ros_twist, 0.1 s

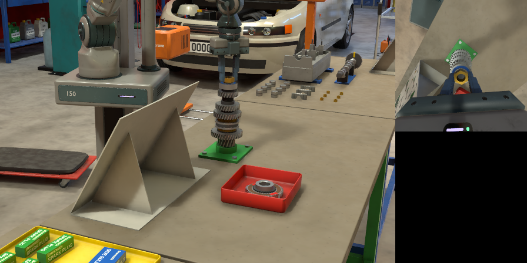R 297 491 1049, -1 0 -100, -46 89 1, 31. Base. Camera 2010 659 1420, -94 -14 -30, -16 99 1

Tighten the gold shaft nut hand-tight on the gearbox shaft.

twist: {linear: {x: 0.000, y: 0.001, z: 0.000}, angular: {x: -0.08, y: -0.01, z: -1.96}}
gripper: {position: 0.000}
cmd_vel: {linear: {x: 0.000, y: 0.000}, angular: {z: 0.00}}
